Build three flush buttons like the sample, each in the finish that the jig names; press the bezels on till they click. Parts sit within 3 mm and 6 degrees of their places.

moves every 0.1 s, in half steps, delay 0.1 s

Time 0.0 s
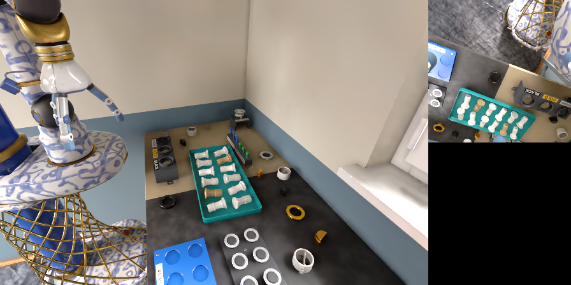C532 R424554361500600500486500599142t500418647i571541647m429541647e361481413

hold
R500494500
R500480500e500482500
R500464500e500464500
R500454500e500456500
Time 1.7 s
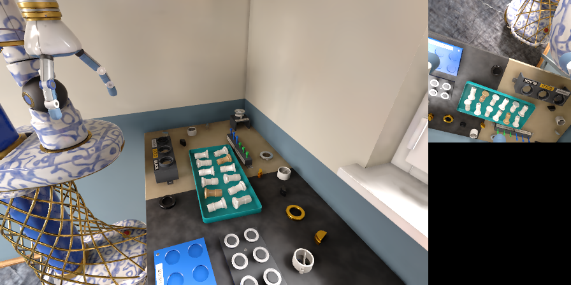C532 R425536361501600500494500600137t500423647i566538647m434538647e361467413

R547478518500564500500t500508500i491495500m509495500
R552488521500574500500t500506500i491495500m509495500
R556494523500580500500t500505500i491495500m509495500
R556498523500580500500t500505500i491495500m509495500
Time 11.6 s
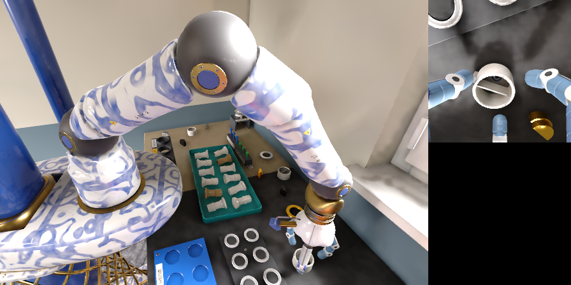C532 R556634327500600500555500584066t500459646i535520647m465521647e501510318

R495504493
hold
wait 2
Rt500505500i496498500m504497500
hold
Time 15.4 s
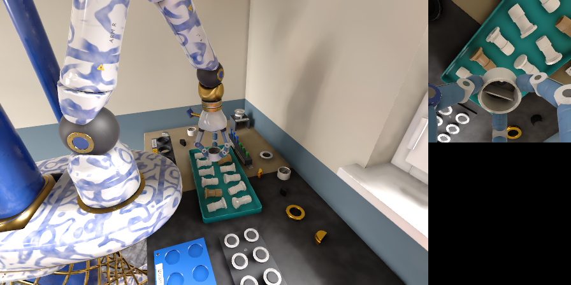C532 R497598400501600500591499541042t500471646i525514646m475515646e464472359

R390502560502522501500
R380502546502522501500i481488490
R378504531502520501500
R382512522502518501500
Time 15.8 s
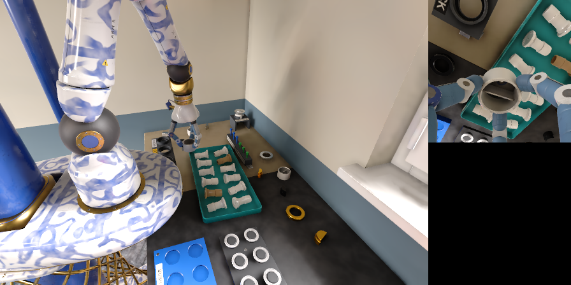C532 R474598414502600500597498525042t500471646i525514646m475515646e455471366

R403522517502516501500
R432536511501510503500
R465536507501504503500
R487522503501502503500
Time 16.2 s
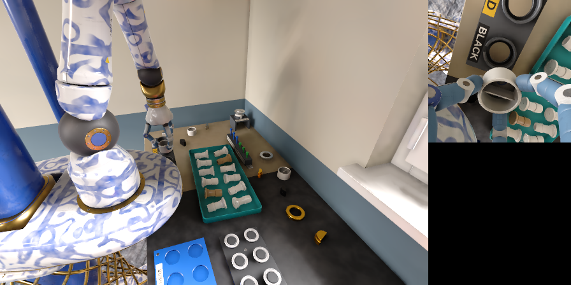C532 R453602417502600500599498514042t500471646i525514646m475515646e451471373

R496508500
hold
hold
R501504512501500503500
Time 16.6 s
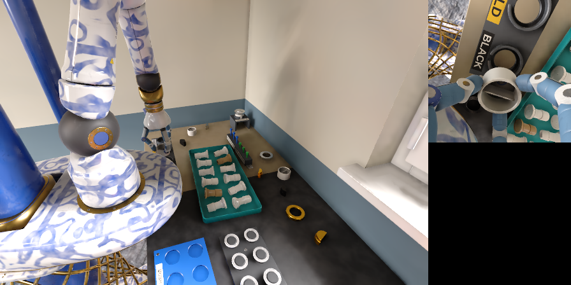C532 R451605418501600500599499513042t500471646i525514646m475515646e452472376

R501508521501502503500
R502506519
R501502512
R500500504502500501500
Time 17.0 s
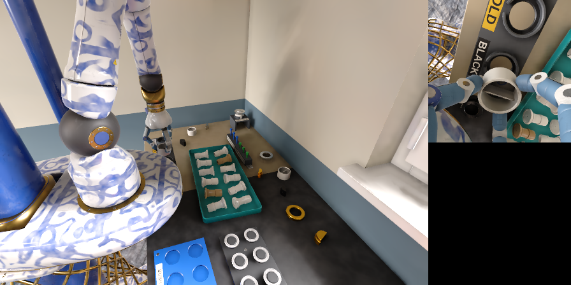C532 R451607421500600500599500512042t500471646i525514646m475515646e454474378

R500500500
hold
hold
R500520500
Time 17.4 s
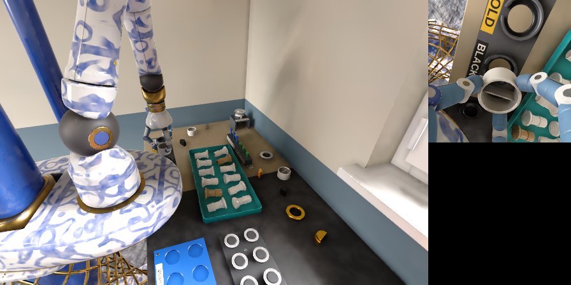C532 R451607421500600501599500512042t500471646i525514646m475515646e454474378

R501540498497500501500
R500544500
R498540499
R498532499
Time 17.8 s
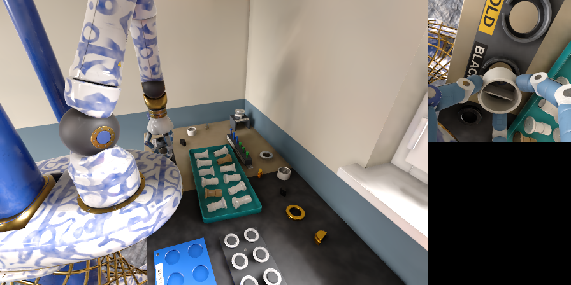C532 R451614421499600499599501512042t500471646i525514646m475515646e457478385

R500524500
R500516500
R498508499
R498504499
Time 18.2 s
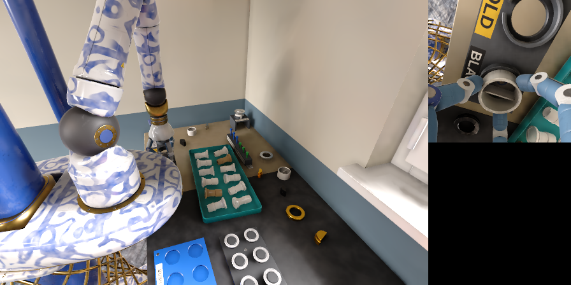C532 R451620421500600499599501512042t500471646i526514646m475515646e457481391

Ri480488491m519487491
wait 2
Rt500508497i490494496m510493496
Rt500501500i499500500m501500500
Rt500499500i501500500m499500500
Rt500498500i501500500m499501500
Rt500498500i501500500m499500500
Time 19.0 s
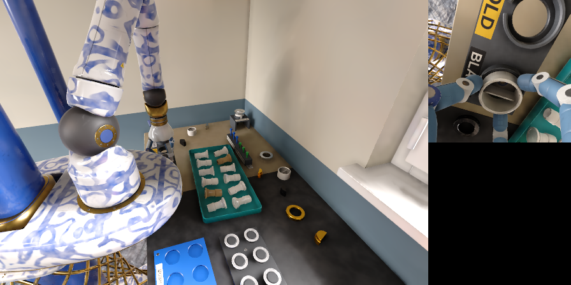C532 R451620421500600499599500512046t500470646i527516646m473516646e456481392

Rt500497500i502501500m498501500
Rt500494500i505503500m495502500
hold
Ri503502500
hold
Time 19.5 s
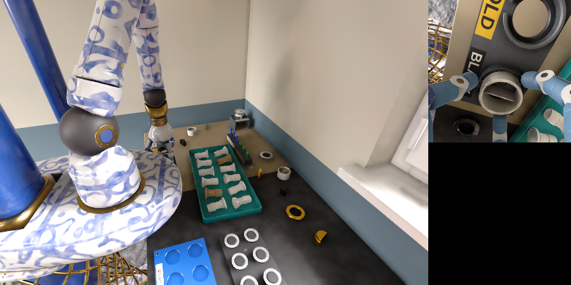C532 R451620421500600499599500512057t500464646i532518646m469518647e456481392

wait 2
R501480498t500496500i503502500m496502500e509490478
R507462499
R533450496
R563448495500498500500
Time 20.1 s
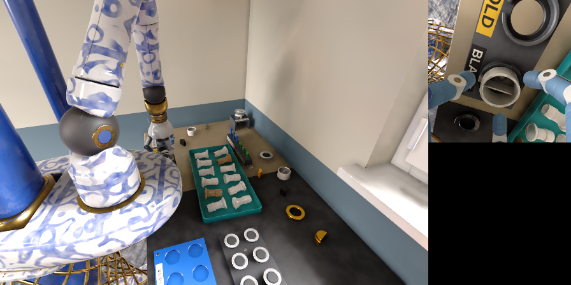C532 R452616421500600500599500512063t500461646i534519646m466520647e458479387

R592462494500496500500
R613480493500496500500
R623490494500496500500
R624496492500496500500
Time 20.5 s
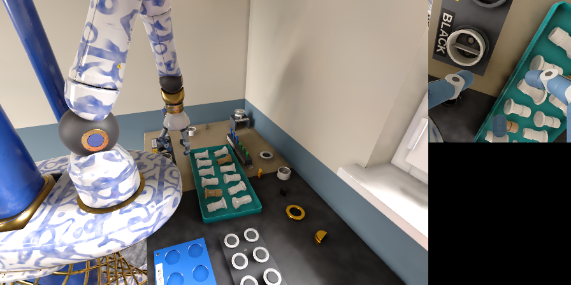C532 R470608420499600500599501514065t500459646i535520646m464520647e465476375

R624498492499496497500
R622498491499494497500e558526477
R624498492e561532476
R624500492501496498500
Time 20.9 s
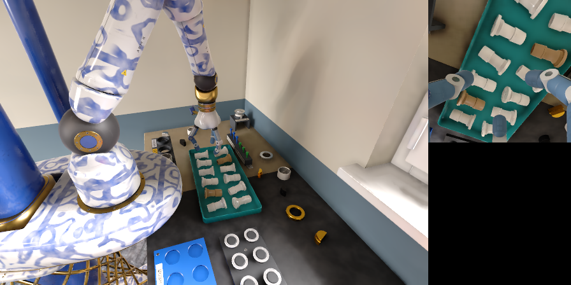C532 R498607418499600500598501518065t500459646i535520646m464521647e478481370

R623500494501494498500
R625500495
R623500494502496496500
R624500492502496496500
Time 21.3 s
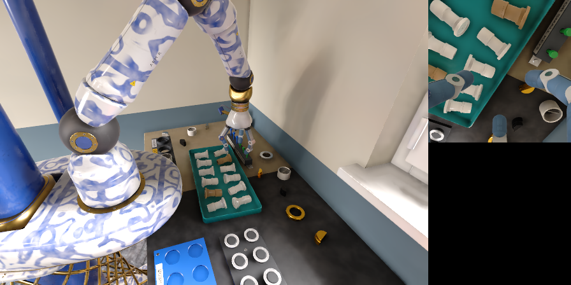C532 R525607416499600500598501521065t500459646i535520646m464521647e490490366

R626506493499496497500e556562494
R623514494499496497500
R614528496501496498500
R600542496501496498500
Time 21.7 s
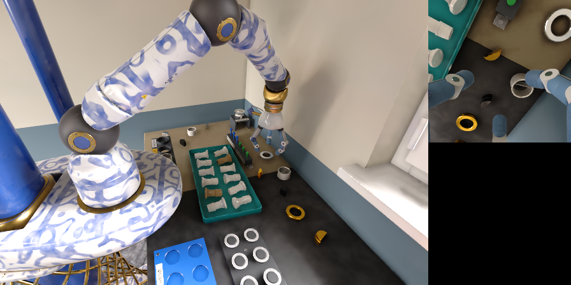C532 R552609414499600500597501524065t500459646i535520646m464521647e503503364

R566554497
R530556502
R509538504
R501518503
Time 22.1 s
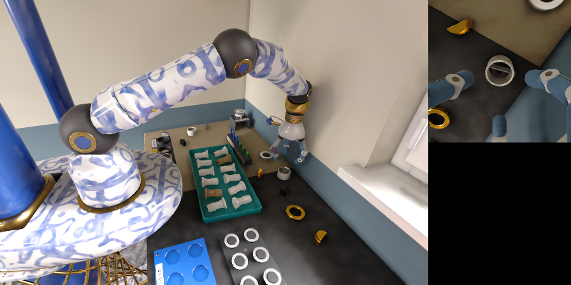C532 R567619413499600500597501526065t500459646i535520646m464521647e511519367

hold
hold
hold
R500514500501500498500
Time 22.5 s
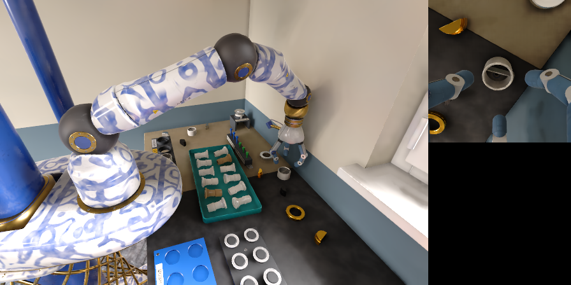C532 R568621413500600500597500526065t500459646i535520646m464521647e511520368

R499530497
R499542497
R499546497
R501538498
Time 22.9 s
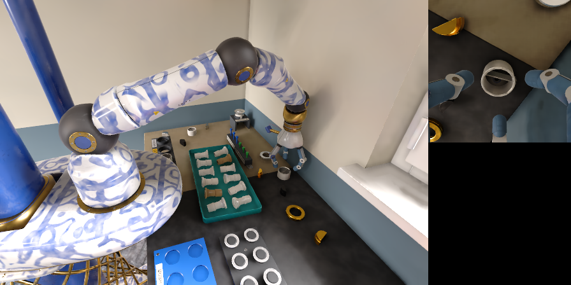C532 R567627413500600500597500526065t500459646i535520646m464521647e512523368

R500528500
R500518500
R500512500
hold
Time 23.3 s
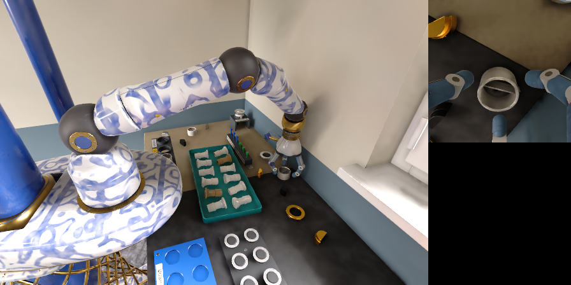C532 R568634412500600500597500526065t500459646i535520646m464521647e513527369

hold
hold
Rt500504500i496498500m504498500
hold
Rt500504500m504498500
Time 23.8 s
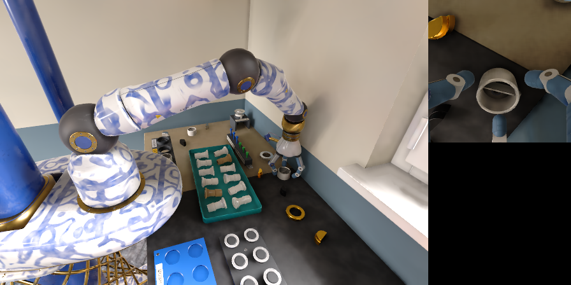C532 R568635412501600500597499526062t500461646i534519646m466520647e513528369

Rt500504500i496498500m504497500
Rt500504500i496498500m504497500
Rt500504500i496498500m504497500
Rt500504500i496498500m504498500
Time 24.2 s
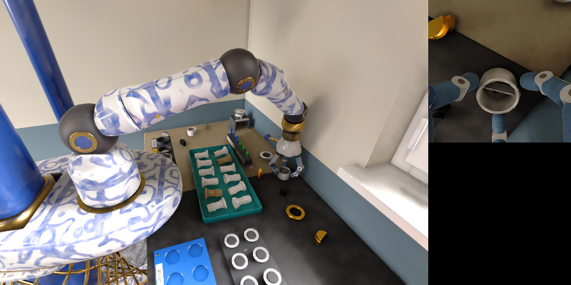C532 R568635412501600500597499526052t500466646i529517646m471517647e513528369

Rt500504500i497498500m504498500
Rt500504500i497498500m504498500
Rt500499500i497498500m499500500
Rt500502500m504498499
Rt500508497i490494496m512493495
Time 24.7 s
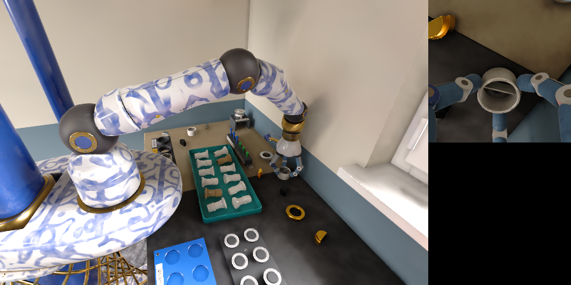C532 R568635412501600500597499526046t500468646i526515647m473516647e513528369

Rt500516495i483490493m520489492
Rt500517494i480489491m521487491
R500490500
R500476500
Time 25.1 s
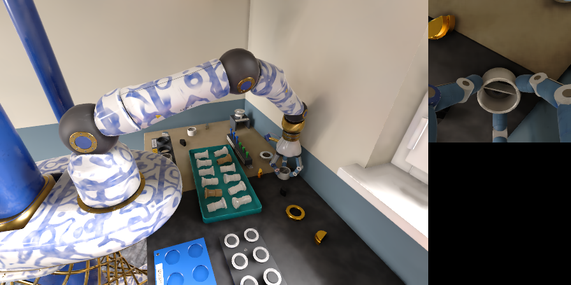C532 R568635412501600500597499526042t500471646i525514646m475515646e513528369

R498452499e493472488
R498428499e487458485
R496406500500496500500e480444486
R485392504500490500500e474434485
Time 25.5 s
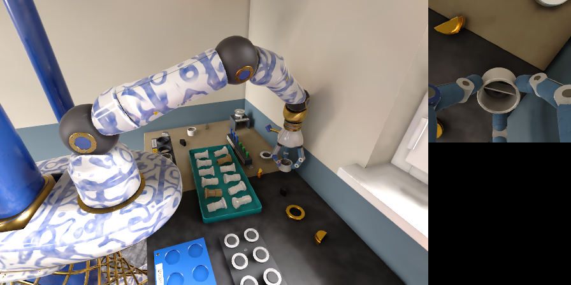C532 R567622412501600501596499526042t500471646i524514646m475515646e511521367

R462398508498476499500e468428484
R432414516497454501500
R407440521497436501500
R395470524499428502500
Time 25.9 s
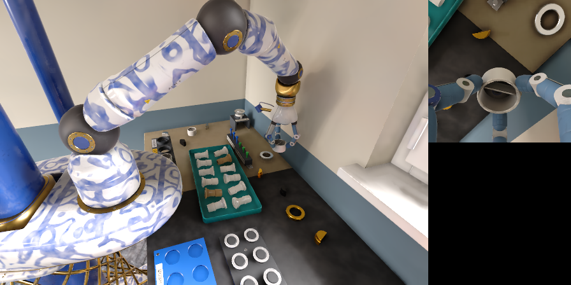C532 R557601415502600500587499550042t500471646i524514646m475515646e504505363

R389488526499424502500
R387498527499420502500
R384502528497420501500
R384502528496422503500e479478498
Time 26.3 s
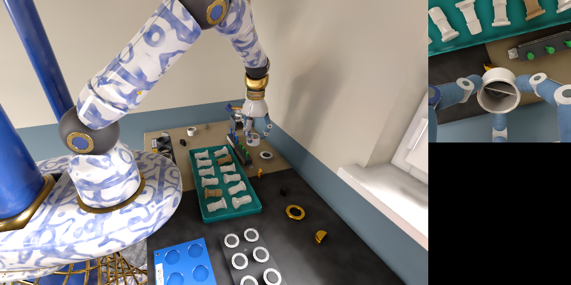C532 R533599421502600500545499589042t500471646i524514646m475515646e496494361

R384502528498422504500e483484498
R389502526499422502500e485486504
R389500526499422502500
R387500527498422504500
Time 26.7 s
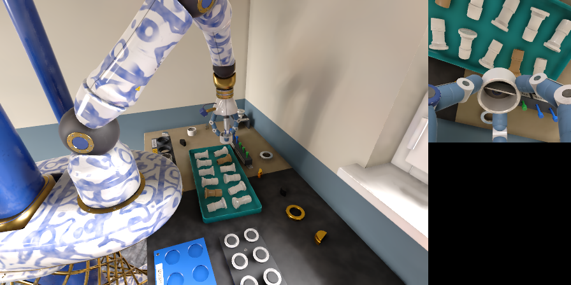C532 R508599427502600500487500599042t500471646i524514646m475515646e491489361

R388502528498424504500
R391502527499424502500m519487491
R388500528499422502500
R388500528499424502500e499510533
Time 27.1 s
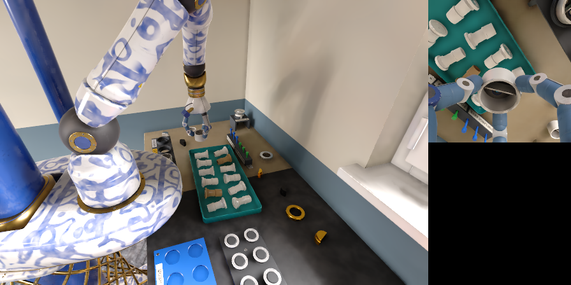C532 R483599433501600499434501576042t500470646i524514646m474515646e487487366

R389502526499424502500
R391502527499424502500
R398506526501430503500
R414514520501440503500
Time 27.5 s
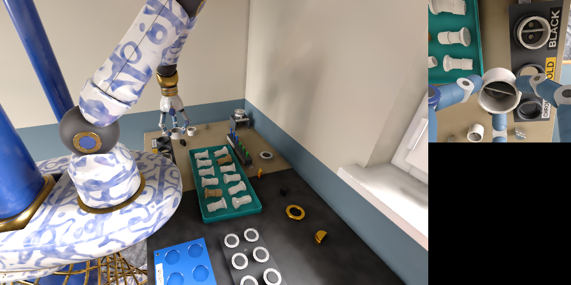C532 R458600439501600499404501527042t500470646i524514646m474515646e486490376

R435522515499454502500
R456530512499470502500
R477528506502486501500
R493518501502494501500
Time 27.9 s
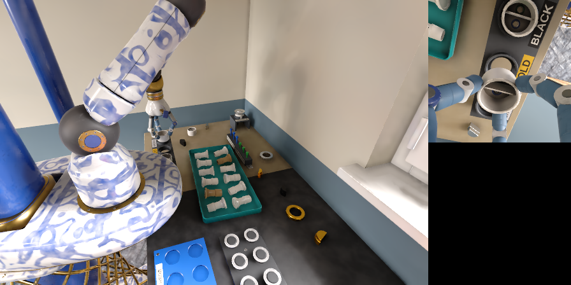C532 R445605442500600499400500497042t500470646i524514646m474515646e485495387

R498508499
hold
hold
hold
R501518498500502500500e509514509
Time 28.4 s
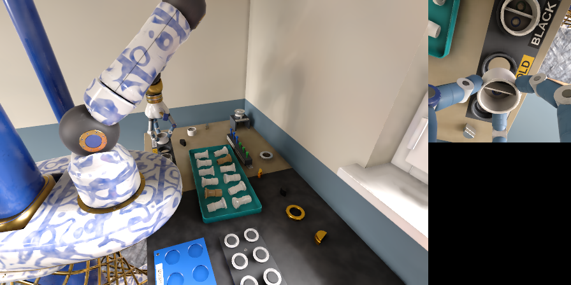C532 R445607442500600500400500495042t500470646i524514646m474515646e485496389

R501538498e508522520
R501544498
R501540498500502500500
R498532499
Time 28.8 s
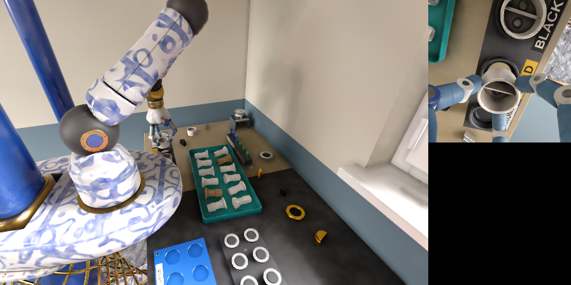C532 R445614441500600499400500496042t500470646i524514646m474515646e486500392

R500524500
R500516500
R500508500
hold
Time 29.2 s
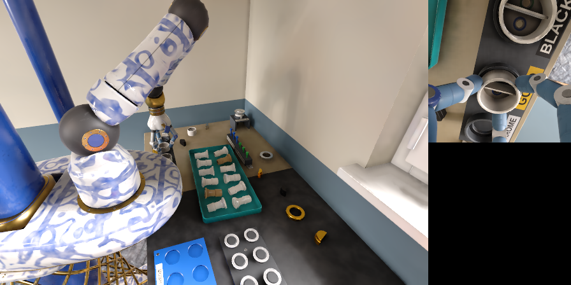C532 R445620441500600499400500497042t500470646i524514646m474515646e486503396

hold
Rt500512496i486492494m515490494
Rt500504499i495497499m505497499
Rt500499500i501500500m499500500
Rt500499500i501501500m499501500
R500502500t500499500i501501500m499501500
Rt500498500i502501500m498501500
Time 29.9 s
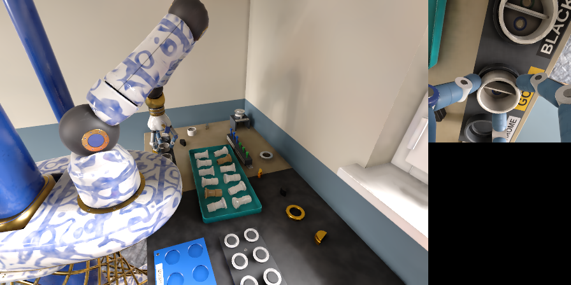C532 R445620441500600499400500497046t500468647i526515646m473516647e486503396

Rt500495500i505503500m495503500
Rt500494500i506503500
Rt500497500i504503500
Rm499501500
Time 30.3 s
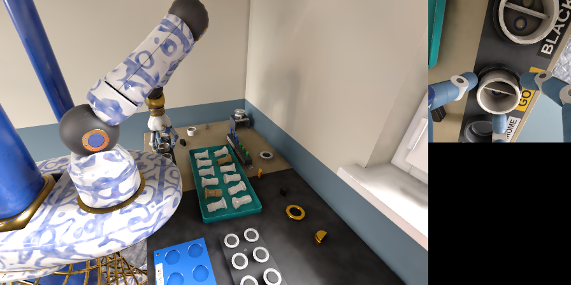C532 R445620441500600499400500497056t500463647i531518646m468518647e486503396

hold
hold
R500482500t500505500i495497500m505497500
R503462499t500511500i491494500m510494500
R517444502500506500500t500512500i490494500m511494500
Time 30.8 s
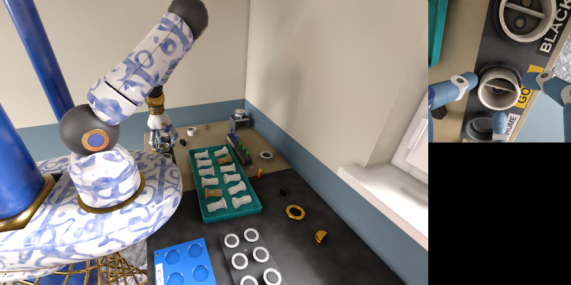C532 R445618441500600499400500497053t500466647i530517647m470517647e486502395

R538434510500514500500t500502499i497498499m504498499
R568444520500524500500t500507497i490494496m510494496e519484452
R594462526500532500500t500503500i497498500m503498500e528500460
R609478531500538500500t500506499i494496498m507496498e528510471
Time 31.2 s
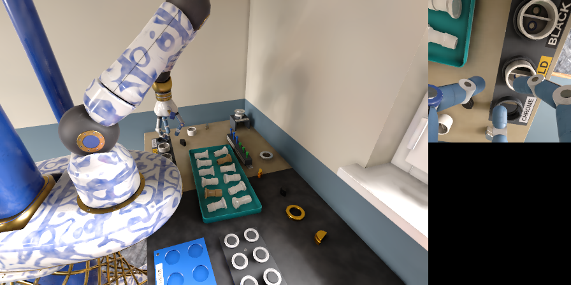C532 R456605444500600500401500510031t500475645i520512645m480511645e488496386

R613490533500540500500t500509497i490494496m511493495
R615496534500540500500t500498501i502501501m499501501
R617498533501540498500t500502500i497498500m503498499
R613500533501538498500t500495503i506504504m492504504
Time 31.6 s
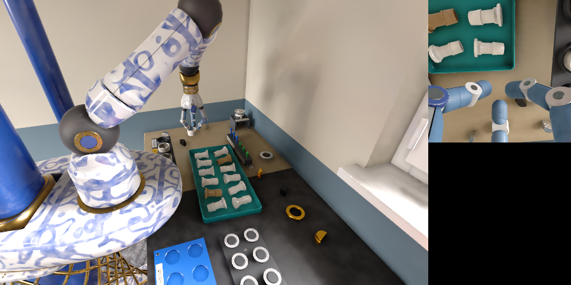C532 R481603452499600499408499539020t500480645i515509644m486508644e494500381

R613500533501538498500m495503502e523536507
R613502533501540498500e522542513
R613504533501540498500e519544520
R605512532501536498500
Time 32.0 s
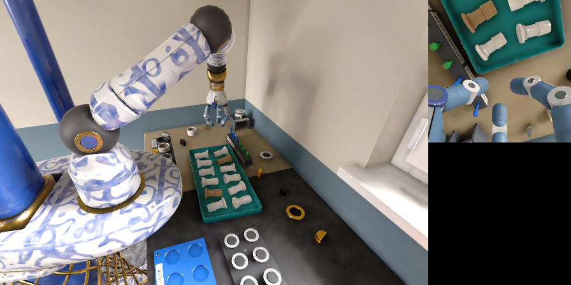C532 R506603459499600499424499564029t500477647i519511647m481511646e499508383

R593520528501532498500
R564532520501522498500
R536538513502512496500
R514528507502506496500
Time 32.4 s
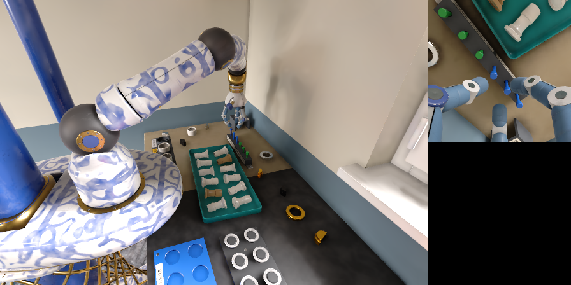C532 R524609464499600499438500579030t500477647i519511647m480511646e502519389

R504514502
hold
hold
hold
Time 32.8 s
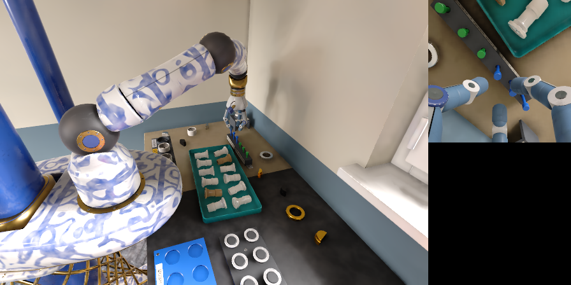C532 R525612464500600500440500580030t500477647i519511647m480511646e502521390

R500514500
R503528499
R504540500
R504544500
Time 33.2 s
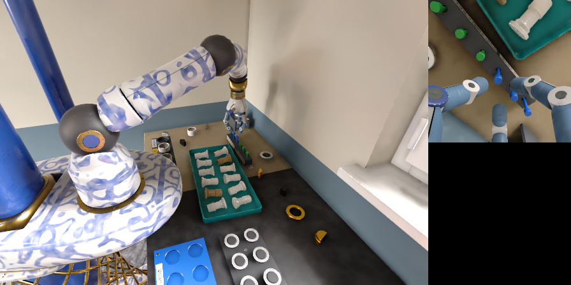C532 R525616464500600500440500580030t500477647i519511647m480511646e502523391

R500538500
R499526502
R500518500
R500510500
